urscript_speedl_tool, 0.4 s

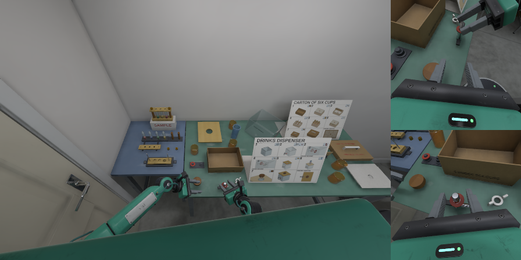R 170 830 299, -35 58 74, 90 -1 43, 45. L 17 820 281, 81 57 14, 17 0 -98, 44. Base. Camera 897, 0 76 65, 100 0 0

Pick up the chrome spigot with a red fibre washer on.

speedl(in_tool([-0.002, 0.000, 0.000, -0.02, 0.00, 0.01]), a=5) # right
rq_move(244) # right
speedl(in_tool([0.000, 0.000, 0.000, 0.00, 0.00, 0.00]), a=5) # left
rq_move(153) # left
set_base([0.000, 0.000, 0.000])
